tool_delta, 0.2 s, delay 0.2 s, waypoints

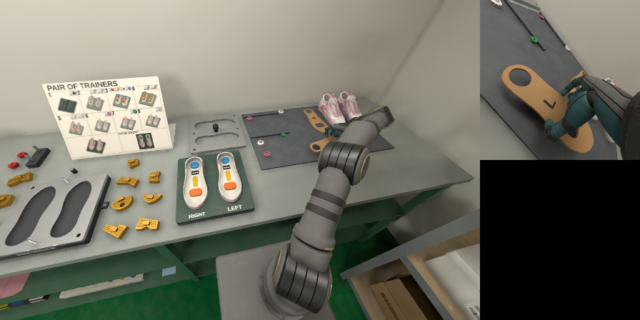R 401 524 580, 0 100 0, -34 0 94, 37, tips 13 5 97, 13 72 97, 5 38 53. Base. Head -12 48. Camera 1391, 0 74 67, 100 0 0

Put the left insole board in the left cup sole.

R520532496500499513485t500509499i501491499m500500500 B500500500
